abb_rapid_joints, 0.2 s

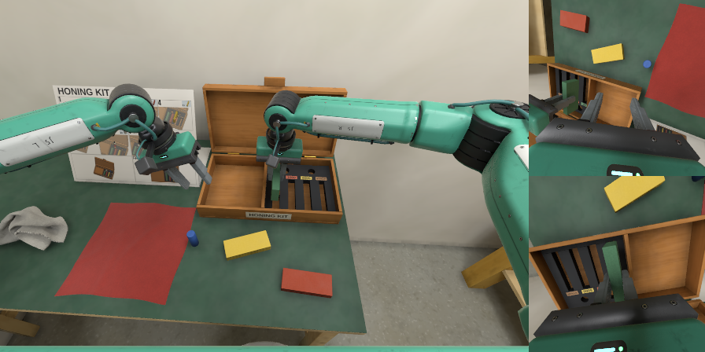R joints 85 22 -95 92 -94 81 -106, 591 -31 918, 0 4 -100, 5 100 4, 20. L joints 80 53 -82 116 -84 75 -121, 511 163 989, -3 -36 -93, 5 93 -36, 51. Torso joints 647. Base. Head 0 48. Camera 135 2 1435, 66 0 -75, 0 -100 0
T_ROB_R: MoveAbsJ [85.2,22.0,-95.2,92.3,-93.9,81.0,-106.2], vmax, fine, tool0;
T_ROB_R: g_MoveTo 19.5;
T_ROB_L: MoveAbsJ [80.4,52.6,-81.6,116.1,-83.9,75.4,-121.1], vmax, fine, tool0;
T_ROB_L: g_MoveTo 51.5;
Set_torso [647.1];
Set_base [0.0,0.0,0.0];
Set_head [0.0,48.5];

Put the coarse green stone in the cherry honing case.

T_ROB_R: MoveAbsJ [83.8,20.5,-97.1,89.6,-95.8,80.9,-106.9], vmax, fine, tool0;
T_ROB_R: g_MoveTo 8.8;
T_ROB_L: MoveAbsJ [80.6,52.5,-81.7,116.2,-84.3,75.9,-120.9], vmax, fine, tool0;
